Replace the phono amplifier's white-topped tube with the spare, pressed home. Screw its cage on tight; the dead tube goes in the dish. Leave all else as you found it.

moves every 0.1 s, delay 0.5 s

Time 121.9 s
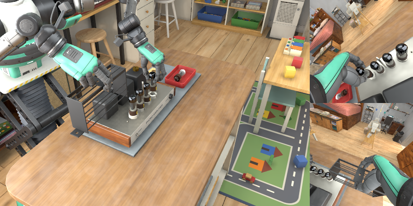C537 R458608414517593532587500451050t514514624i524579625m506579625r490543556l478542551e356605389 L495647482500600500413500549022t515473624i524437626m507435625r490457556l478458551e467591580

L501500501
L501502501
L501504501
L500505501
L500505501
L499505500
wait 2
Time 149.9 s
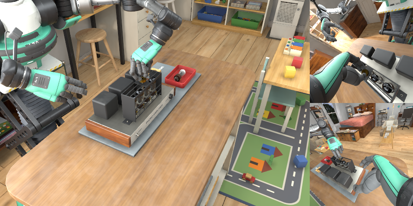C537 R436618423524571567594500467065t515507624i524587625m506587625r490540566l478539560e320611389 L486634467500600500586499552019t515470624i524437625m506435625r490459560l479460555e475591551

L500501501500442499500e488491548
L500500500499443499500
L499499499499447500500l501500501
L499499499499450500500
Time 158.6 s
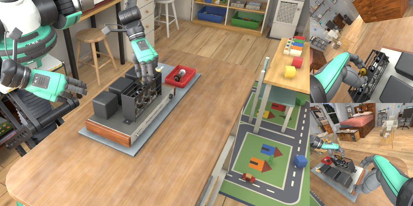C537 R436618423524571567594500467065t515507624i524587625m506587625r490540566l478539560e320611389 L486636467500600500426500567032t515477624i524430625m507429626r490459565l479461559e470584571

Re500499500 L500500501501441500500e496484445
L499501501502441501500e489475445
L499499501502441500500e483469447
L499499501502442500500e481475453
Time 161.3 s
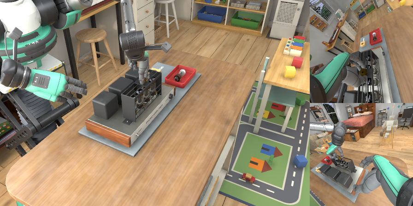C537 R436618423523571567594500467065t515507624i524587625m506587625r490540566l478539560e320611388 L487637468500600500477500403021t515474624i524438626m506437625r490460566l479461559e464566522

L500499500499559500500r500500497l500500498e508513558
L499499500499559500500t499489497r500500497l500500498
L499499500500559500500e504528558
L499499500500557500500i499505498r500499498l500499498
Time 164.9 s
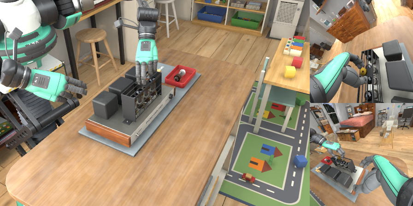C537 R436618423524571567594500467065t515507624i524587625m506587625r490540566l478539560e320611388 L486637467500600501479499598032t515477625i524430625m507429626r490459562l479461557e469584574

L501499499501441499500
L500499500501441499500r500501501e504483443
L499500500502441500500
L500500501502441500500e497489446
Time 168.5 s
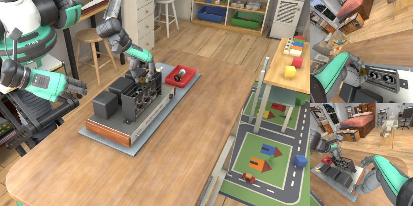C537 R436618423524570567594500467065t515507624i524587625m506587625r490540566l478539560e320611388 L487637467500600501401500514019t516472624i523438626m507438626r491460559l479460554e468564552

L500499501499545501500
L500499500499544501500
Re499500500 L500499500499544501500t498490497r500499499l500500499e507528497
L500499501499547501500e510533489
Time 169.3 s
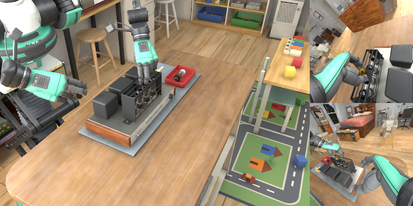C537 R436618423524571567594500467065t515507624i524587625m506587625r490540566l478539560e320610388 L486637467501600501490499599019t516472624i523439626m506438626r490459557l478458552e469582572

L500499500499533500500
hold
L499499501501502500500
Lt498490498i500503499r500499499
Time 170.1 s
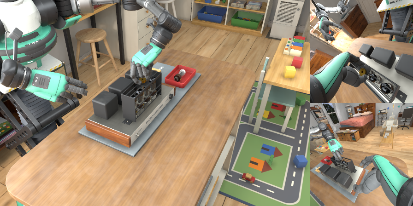C537 R436618423523571567594500467065t515507624i524587625m506587625r490540566l478539560e320610389 L486637467500600499585500552019t515472624i523439625m506438626r490458556l478459551e474590552

L500496500t500501500i500499500r500501500
L500497500500498500500t500501500i500498500m500499500
L500499500500483500500t500502500i500498500m500498500
L500500500500461500500t500504500i500496500m500496500
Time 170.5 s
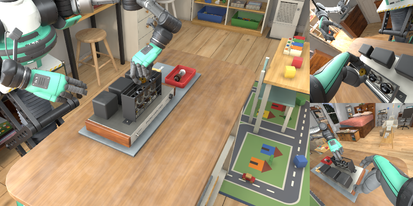C537 R436618423524571567594500467065t515507624i524587625m506587625r490540566l478539560e320610388 L486637467500600500585500552019t515472624i524439625m506438626r490457556l478458551e474590552

L500500501500447499500t500505500i500493500m500494500r500502503l500501504e490493547
L500499501500442500500t500502500r500501506l500501503
L500499500500444500500t500499500r500501505l501502506
L500499498499448500500l500500503
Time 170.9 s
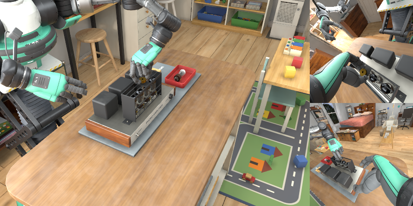C537 R436618423524571567594500467065t515507624i524587625m506587625r490540566l478539560e320610389 L486636467500600500584500555023t515474624i523437625m506436626r490458556l478458551e474589554

L500499498499451499500t500499500r500500502l500500503
L500499499500452500500r500500502l500500502e496487503
L500499500500451500500
L500500500500448500500r500500502e505494485
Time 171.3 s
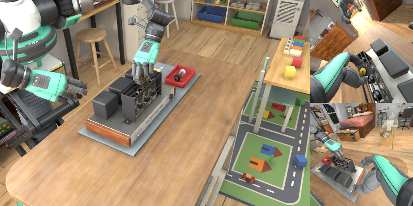C537 R436618423524571567594500467065t515507624i524587625m506587625r490540566l478539560e320610388 L486637467500600501527499596033t515478624i523430625m506430626r490459560l478460554e471587570

L500500500500444499500r500500502l501500501
L501500500501442500500
L501498499501441499500r500500502e509485452
L500500500501441500500l500501501e506485446
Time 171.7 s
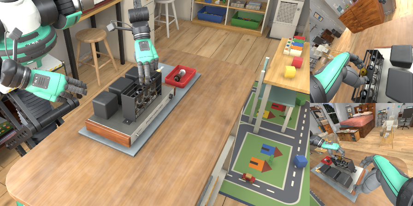C537 R436618423524571567594500467065t515507624i524587625m506587625r490540566l478539560e320610388 L486636467500600501460499592032t515476624i523430625m506430626r490459563l478460558e469582573

L500500500501441499500e502486442
L499501501502441500500e499491445
L499500501502441501500e493486445
L499500501501442501500e486477447
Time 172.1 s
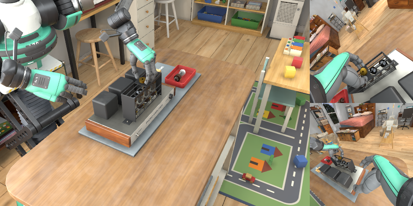C537 R436618423524571567594500467065t515507624i524587625m506587625r490540566l478539560e321611388 L487636467499600500408500539032t515476624i523430625m506430626r490460565l479460559e472579560

L500499501501442500500e483477454
L499499501501441500500e485489459
L499499501501443500500e487496465
L500499500501457500500
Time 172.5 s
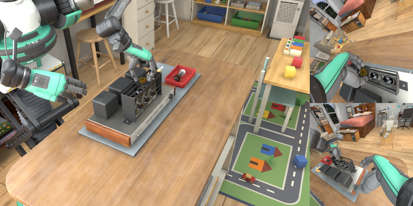C537 R435618423524571567594500467065t515507624i524587625m506587625r490540566l478539560e320611388 L487636467501600499408500460032t515476624i523430625m506430626r490460566l479461560e471574539

L501499500500474500500e496502488
L499500501500488501500
hold
hold
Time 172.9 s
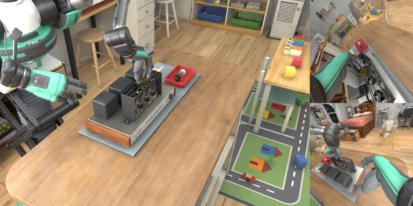C537 R435618423524571567594500467065t515507624i524587625m506587625r490540566l478539560e320610388 L487636468501600500466500406032t515477624i523430625m506430626r490460566l479461560e465568522

L500500500
hold
hold
hold
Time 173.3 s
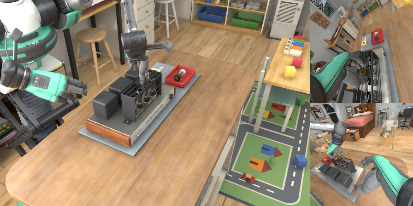C537 R436618423524571567594500467065t515507624i524587625m506587625r490540566l478539560e320611388 L487636468500600500500500400032t515476624i523430625m506430626r490460566l479461560e464569519

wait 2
L500501500t500495500i500505500m501506499
L500503500500501500500
L500503500500502500500i500505500m500506500
Lt500501500i500506500m500505500
L500500500500501500500i500505500m500505500
L500500500500505500500i500506500m500500499
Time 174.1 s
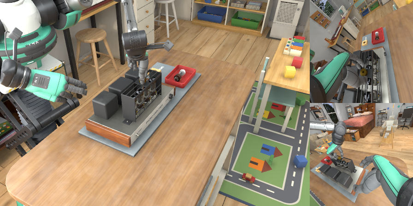C537 R436618423524571567594500467065t515507624i524587625m506587625r490540566l478539560e320611388 L487636468500600500499500400032t515476624i523430625m506430626r490460566l479461560e464569519

L500500500499524500500t500498499i500501499m500502499
L500500499499545500500t501493499i500503499m500503499r500500499l500499499e500484517
L499499499500557500500t501489498i499504498m500506498r500500497l501500497
L499499500500559500500t500488497i499506498e501482531
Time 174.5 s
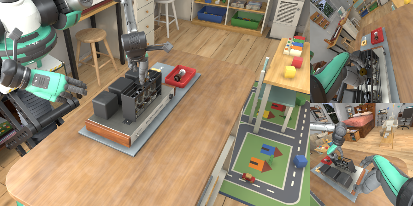C537 R436618423524571567594500467065t515507624i524587625m506587625r490540566l478539560e320611388 L487637468500600501497501400022t515474624i524437626m506436626r490460566l479461560e464569519

L499499500500559500500m499506497r500500497l501499497
L500499500499559500500i499507498m499507497r500500497l501500497e503490545
L499499500499559500500m499507498e506501552
L499499500499559500500t498490498r500500497l500500498
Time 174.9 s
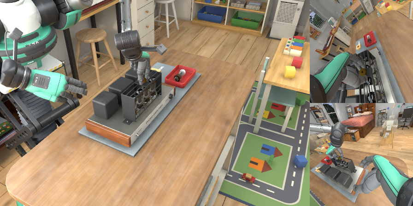C537 R436618422523571567594500467065t515507624i524587625m506587625r490540566l478539560e320610388 L487638467500600500458500409020t516473624i524438625m507437625r490460566l478461559e464564525

L499499500500559500500
L499499500500559500500i499506498r499500497l500500498e505529559
L499499501499557500500
L500500502499555501500r500499498l500499498
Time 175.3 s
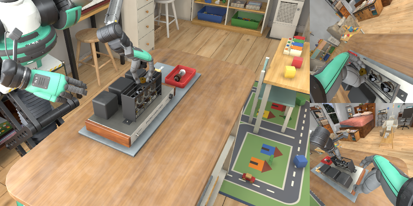C537 R436618422524570567594500467065t515507624i524587625m506587625r490540566l478539560e320611388 L487638467500600500405500470019t516472624i524439625m506438625r491460562l479461555e466561542

L500499502499551501500
L500499501499547501500
L501500501499544501500m500507497r499499499l500499499
L501500501499544501500e505523502
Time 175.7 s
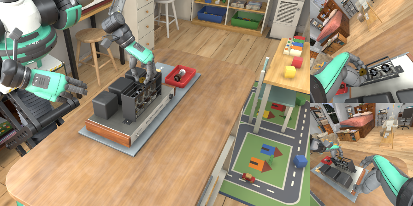C537 R436618423524570567594500467065t515507624i524587625m506587625r490540566l478539560e320610389 L486638467500600501413500549019t515472624i524439625m506438626r490460559l479461553e469570564

Re501501500 L501499501499545501500e508529495
L501500502500548501500t499489497r500499499l500499500
L501500502500553501500
L500500501500558501500
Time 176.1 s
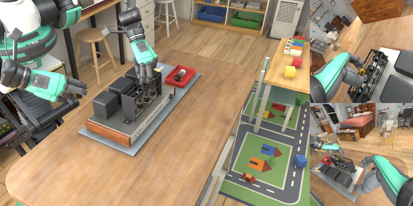C537 R436618422524571567594500467065t515507624i524587625m506587625r490540566l478539560e320610388 L486638467501600501465499594019t515472624i524439625m506438626r491459557l479459552e468578573

L500500501500560502500
L500499501500547502500
L500499500500525502500
L500499500500508501500
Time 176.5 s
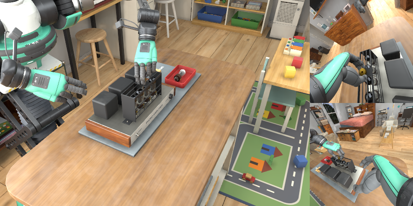C537 R436618423524571567594500467065t515507624i524587625m506587625r490540566l478539560e320611388 L486638467501600501528499596019t515472624i524439625m506438626r490458556l478458551e472587567

hold
hold
L500498500501499501500t499493498i499503499m500505498
L500496500t500498500i500501500m500502500
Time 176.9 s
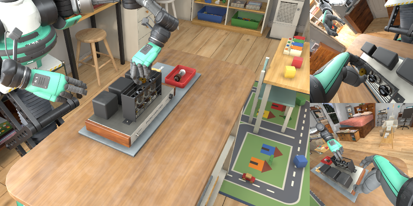C537 R436618422523571567594500467065t515507624i524587625m506587625r490540566l478539560e320611388 L486638467501600500584499555019t515472624i524439625m506438625r490458556l478458551e474590553

L500496500500498500500t500501500i500499500m500499500
L500497500500495500500t500501500i500499500m500499500
L500499500500476500500t500501500i500498500m500498500e497496522
L500500500501456500500t500502500i500497500m500497500
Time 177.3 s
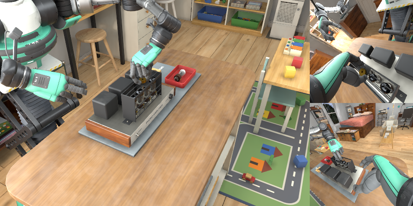C537 R436618423524571567594500467065t515507624i524587625m506587625r490540566l478539560e320611389 L486638467500600500585500552019t515472624i524439625m506438625r490458556l478458551e475590552

L500500501500445499500t500505500i500493500m500494500r500501501l500501501
L500499501500443499500t500503500i500493500r500503503l500500503e488489540
L500499500499445500500t500501500r500502506l500501504
L500499499499449500500i500498500m500499499l501502506
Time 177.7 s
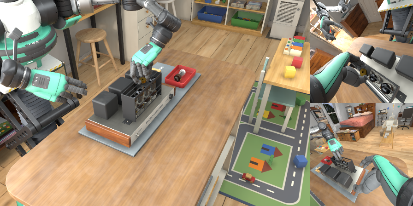C537 R436618423524571567594500467065t515507624i524587625m506587625r490540566l478539560e320611389 L486637467500600500582500557022t515474625i524438625m506436626r490458556l478458551e474590555

L499500499499451500500
L500499499500451500500r500500502l500501502
L500500499500450500500r500500502l500500502
L501500499500447500500r500500502
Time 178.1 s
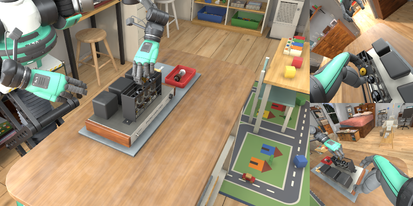C537 R436618423524571567594500467065t515507624i524587625m506587625r490540566l478539560e320611388 L486637467501600501522499598032t515478625i524431625m506431626r490460558l478458553e470586571

L500500499500444499500r500500502
L501499500501442499500r500500502
L500499500501441500500l501501501
L500500500501441500500e505487444
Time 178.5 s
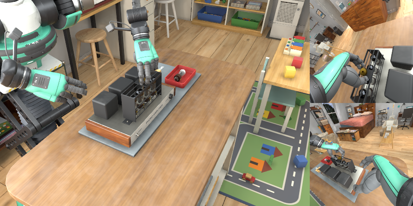C537 R436618423524571567594500467065t515507624i524587625m506587625r490540566l478539560e320611388 L486637467500600500448500585032t515477625i524430625m506430625r490460563l478460558e469582573

L500500501501441500500
L500500501502441500500e497489445
L499501501502441501500e491483445
L499500501502441501500e484474448
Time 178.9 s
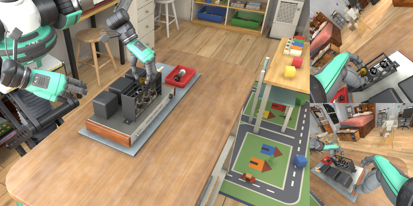C537 R436618423524571567594500467065t515507624i524587625m506587625r490540566l478539560e320611388 L487637467500600499406500533032t515477625i524430625m506430625r490460565l478460559e472579558

L499498500501441500500e483480454
L499499500501442500500e486493459
L500499500501447500500e488498469
L500499501500462500500
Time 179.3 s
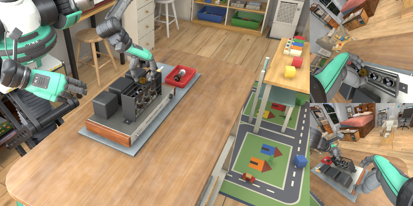C537 R436618423524571567594500467065t515507624i524587625m506587625r490540566l478539560e320611388 L487637467500600499411500455032t515477625i524430625m506430625r490460566l479461560e471573537

L500498501500478500500
L499500501
hold
hold
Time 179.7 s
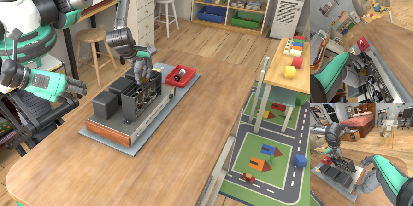C537 R435618423524571567594500467065t515507624i524587625m506587625r490540566l478539560e320611388 L487637467501600500471500404032t515477625i524430625m506430625r490460566l479461560e464568521

L500502500t500498500i500501500
L500503500500501500500t500494500i500505500m500504500
hold
L500501500500502500500t500495500i500505500m500504500
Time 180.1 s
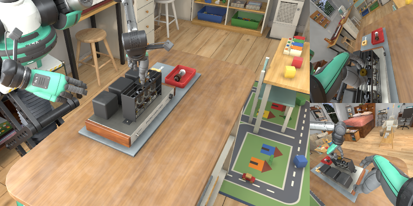C537 R436618423524571567594500467065t515507624i524587625m506587625r490540566l478539560e320611388 L487636468501600500499500400032t515477625i524430625m506430625r490460566l479461560e464569519

Lt499500500i500505500m500504500
L500500501500505500500i500505500m500504500
L500500501500524500500i500505500m500504500e498488508
L500500500499545500500i500506500m500499500
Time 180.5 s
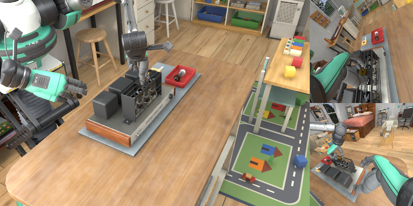C537 R436618423524571567594500467065t515507624i524587625m506587625r490540566l478539560e320611388 L487637467500600500498500400026t515474625i524432625m506432625r490460566l479461560e464570519

L499499500500557500500t500497500i499502500m501500500
L499499499500559500500t500492498i499502499m500502499l500500499e501482532
L499499499500559500500t500487497i498504498m500505499r500500498l500500498
L499499499500559500500t500486496i499507497m500506498r500500497l501500497
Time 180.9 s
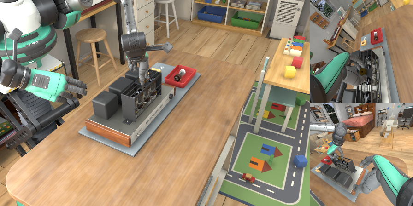C537 R436618423524571567594500467065t515507624i524587625m506587625r490540566l478539560e320611388 L487638468500600500492500400021t515474625i524438626m506436625r490460566l479461560e464568520

L499499500500559500500i499508497
L500499500499559500500r500500497l501499497
L500499500499559501500r500500497
L499499500499559501500l500500498e504527560
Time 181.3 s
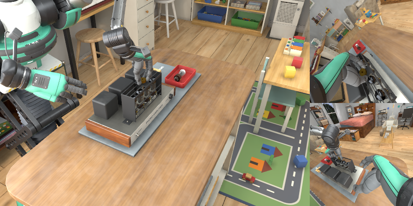C537 R436618423524570567594500467065t515507624i524587625m506587625r490540566l478539560e320611389 L487638467500600500425500434021t516473625i524438626m506437625r490460566l479461560e465561532

L499499500499557500500r500500497l500500498
L500499501499555500500
L500499501499551500500r500499497l500499498
L500499501499547500500
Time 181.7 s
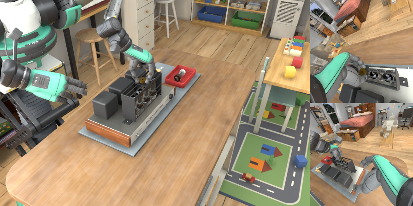C537 R436618423524570567594500467065t515507624i524587625m506587625r490540566l478539560e320611389 L487638467500600501401500510019t516472624i524439625m506437625r490460562l479461556e467564553

L500499500499544501500
L501499500499544501500t499489497r500499499l500499498e506526502
Re501500500 L500499500500545501500e509532495
L500499501500548501500
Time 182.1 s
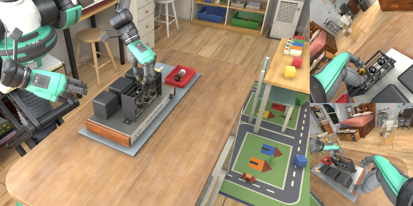C537 R436618423524571567594500467065t515507624i524587625m506587625r490540566l478539560e320611389 L486638467500600501437499578019t516472624i525439625m506437625r490460559l479460554e468574571

L500499501500552501500t499488497r499499499l500499499
L500499501499556501500
L500499501500559501500
L500499501500550501500i498507498r500498499
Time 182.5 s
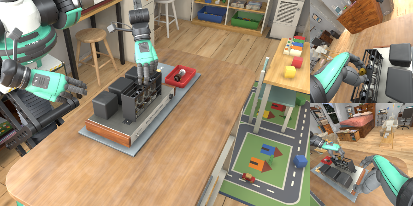C537 R436618423524571567594500467065t515507624i524587625m506587625r490540566l478539560e320611388 L486638467501600500494500600019t516472624i524439625m506438625r490459557l478459552e470583572

L499499501500528501500
L499499501500509500500
hold
Lt499492498i499505498m500504498
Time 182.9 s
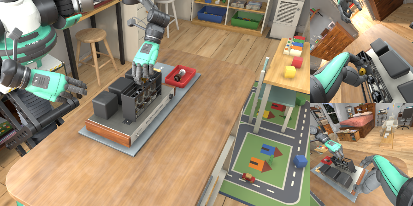C537 R436618423524571567594500467065t515507624i524587625m506587625r490540566l478539560e320611388 L486638467501600500570500572019t515472624i525439625m506437625r490458556l478458551e474590559

hold
Ll500500501
Li499505499r500500501
L500498501
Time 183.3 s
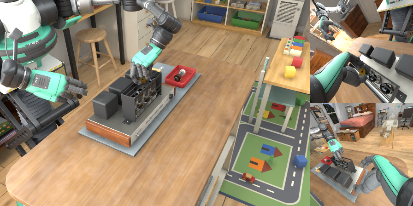C537 R436618423523571567594500467065t515507624i524587625m506587625r490540566l478539560e320611388 L486638467500600499585500553019t515472624i524439625m506437625r490457556l478458550e475591552

hold
hold
L500497501t500493499i499504499m500503499
L500495501500499500500t500497500i500502500m500501500
Lt500501500i500499500m500499500
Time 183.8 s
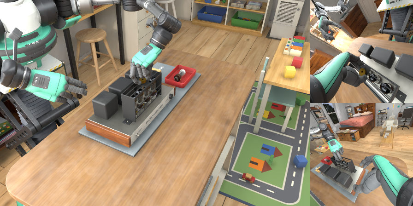C537 R436618423524571567594500467065t515507624i524587625m506587625r490540566l478539560e320611388 L486638467500600500585500553019t515472624i524439625m506437625r490457556l478458551e475591552

L499497500500495500500t500502500
L499499500500477500500t500502499i500498499m500499499e497495521
L500500500500456500500t500502500i500498500m500498500
L501499500500444499500t501505500i500494500m500495500r500501501l500500501
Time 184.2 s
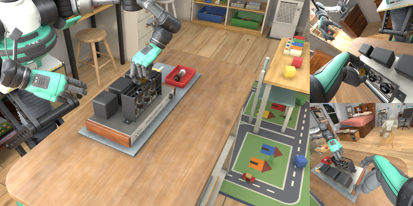C537 R436618422524571567594500467065t515507624i524587625m506587625r490540566l478539560e320611388 L486637467500600500585500553020t514472625i524438626m506436625r490457557l478458551e475591552

L500499500500442500500t501503500i499493500r500502504l501502503e488490540
L499499499499446500500t501501500i499495500m500497500r500503506l501503505
L499500499499449500500r500500504l501501504
L500500499500451499500r500500504l500500502
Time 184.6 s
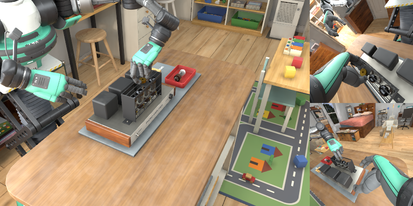C537 R436618422524570567594500467065t515507624i524587625m506587625r490540566l478539560e320610389 L486637467500600501565499576024t514475624i525436625m506435625r490457557l478458551e473589560

L500499499500452500500r500500502l500500502
L500499500500451500500r500500502
L500500500500447500500r500500502
L501500499500443499500l501500502
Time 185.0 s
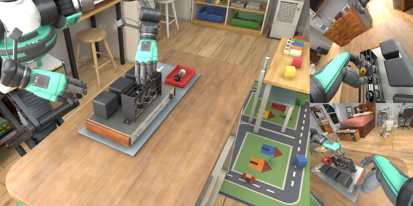C537 R436618423524571567594500467065t515507624i524587625m506587625r490540566l478539560e320610389 L486637467500600501496499600032t515477624i524430626m506430625r490459562l478460556e470585573

L501499499501441499500r500501501
L500499499501441500500r500501501
L500500500501441500500e505487445
L500501501501441500500
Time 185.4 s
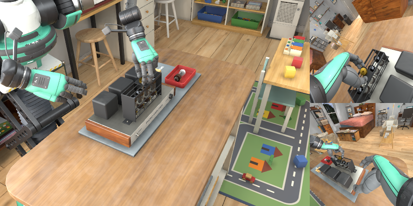C537 R436618423524571567594500467065t515507624i524587625m506587625r490540566l478539560e320610389 L486637467499600500433499574032t515477624i524430626m506430625r490459564l478460558e470582571

L500500501502441500500e497489445
L498501501502442501500e490480445
L498499500502442500500e483472447
L499500501501442500500e483480455
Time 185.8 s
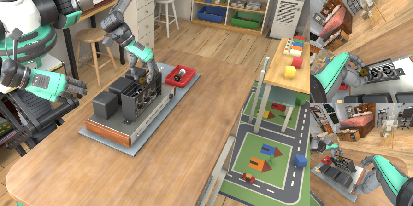C537 R436618423524571567594500467065t515507624i524587625m506587625r490540566l478539560e320610389 L487637467500600499400500493032t515477625i524430626m506430625r490460566l479460559e473578553

L500497500501441500500e486492462
L500499501501446501500e489499470
L499500500500462501500
L500500500500479500500
